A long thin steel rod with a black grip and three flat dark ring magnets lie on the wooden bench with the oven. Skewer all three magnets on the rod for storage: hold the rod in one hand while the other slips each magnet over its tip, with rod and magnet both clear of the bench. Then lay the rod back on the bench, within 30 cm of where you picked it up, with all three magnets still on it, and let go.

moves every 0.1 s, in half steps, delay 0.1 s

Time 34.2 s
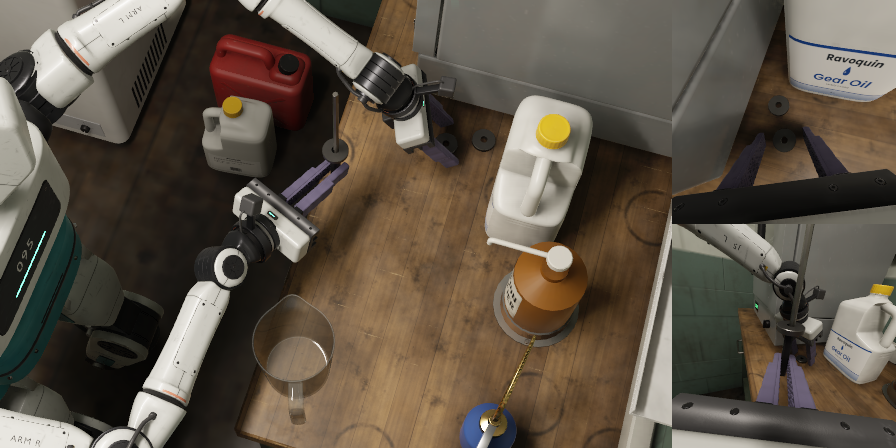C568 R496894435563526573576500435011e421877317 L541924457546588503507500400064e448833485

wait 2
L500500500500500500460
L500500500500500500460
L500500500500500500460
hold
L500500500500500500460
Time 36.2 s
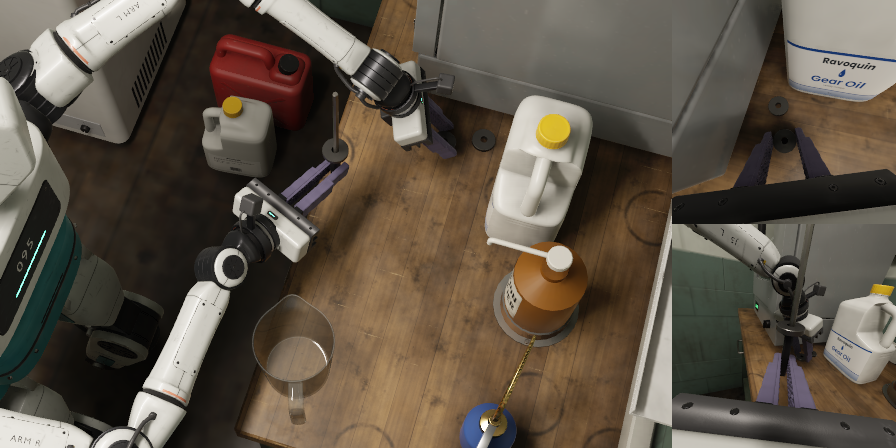C568 R496894435563526573576500435011e421877317 L540920457547588502505500400039e446831486

L485410492500510500500
L485400490500512500500
L487396491500512500500e475476515
L487396491501512502500e481478507
L485398490501510502500e480476503
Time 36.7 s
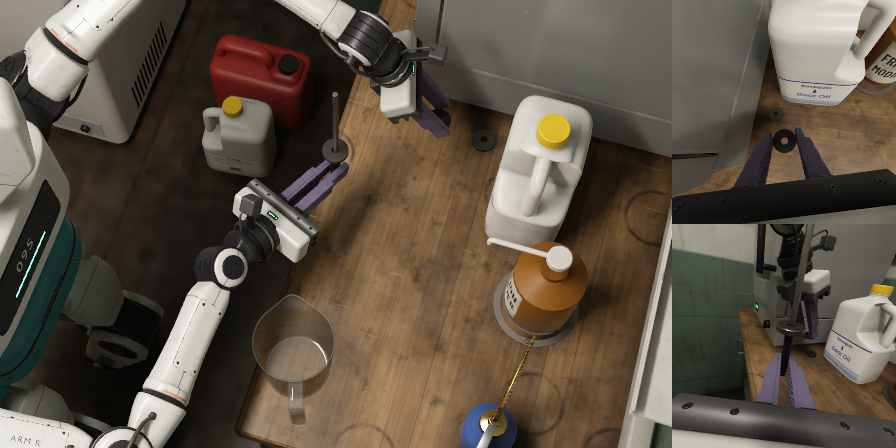C568 R495894435563526573576500435011e421876317 L536895455547588497495500400039e439824492

L479400485500510500500
L472402481500512500500
L464406475500512500500
L457408473500510500500
L452410470500510500500
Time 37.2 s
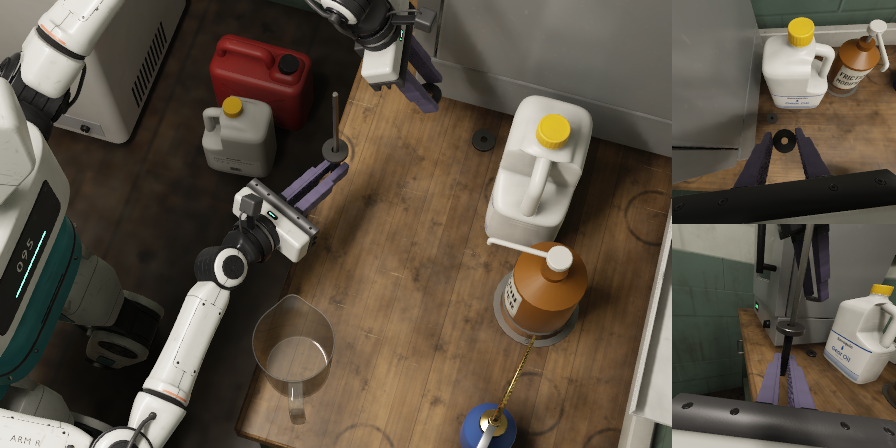C568 R496894435563526573576500435011e422877317 L529868451546588492484500401039e433816493

L452410468500512500500
L452412470501512502500
L452412470501512502500
L452412468500512500500e485474490
L450416468500512500500e487476489
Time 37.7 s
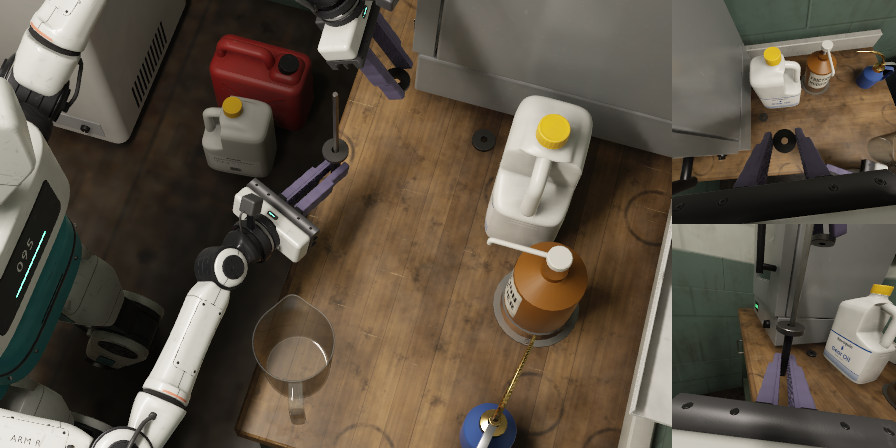C568 R496894435563526573576500435011e422877317 L516844443545588488473500404039e426808492

L448430469500510500500
L447444467500510500500
L447464467498510501500
L453482472498510501500
L465494481
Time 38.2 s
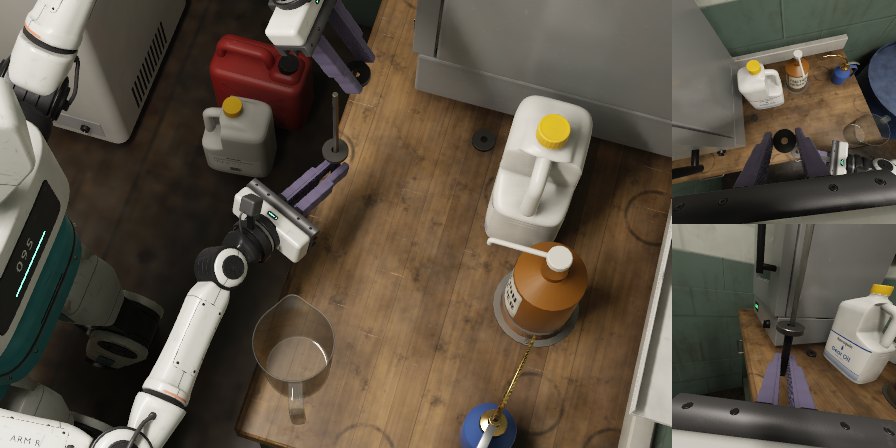C568 R495894435563526573576500435011e421877317 L501826434544588483464500407039e422802490

L478500488501504502500
L490500493
hold
hold
hold
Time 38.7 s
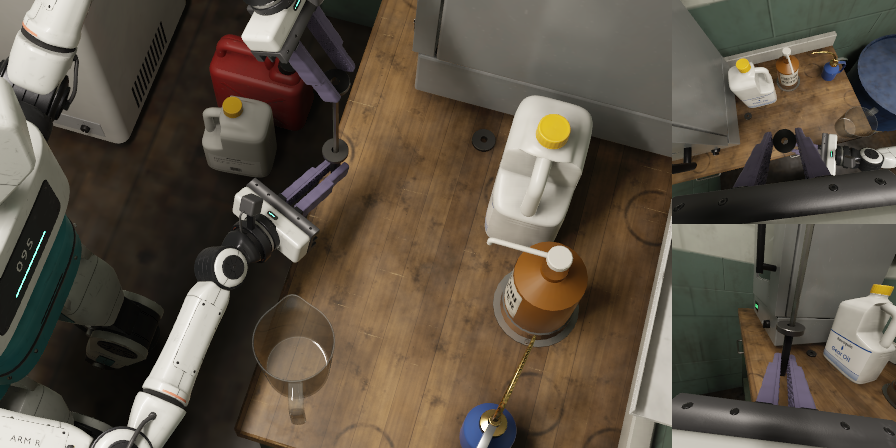C568 R496894435563526573576500435011e421876317 L496826431543588481460500408039e420802491

L500502500
L500506500
L500510500
L500510500
L500510500
L498510501
